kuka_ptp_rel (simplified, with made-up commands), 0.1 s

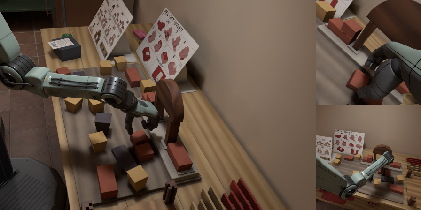R joints -9 16 86 26 -75 -46, 619 192 100, 0 0 -100, 58 81 0, 62, tips 20 16 149, 31 96 150, 8 97 150, -13 48 80. Torso joints 765. Base. Camera 941 -586 926, -25 73 -64, 90 41 12

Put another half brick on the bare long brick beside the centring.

PTP_REL {A1 -0.10, A2 0.02, A3 -1.16, A4 0.09, A5 1.07, A6 -0.43}
GRIP(61.9)
